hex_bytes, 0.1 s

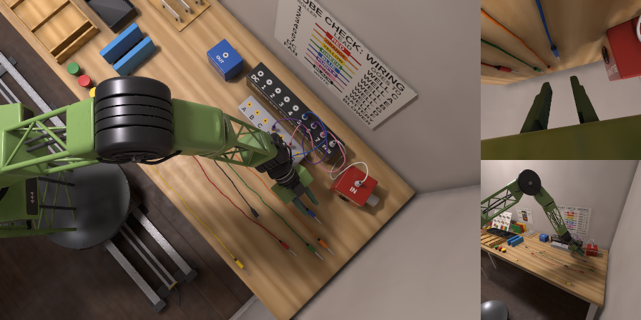R 182 1112 37, 55 57 -61, 74 0 67, 34. Camera 1188, -3 99 17, 100 3 0

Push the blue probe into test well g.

8317FB81E800800800AC7
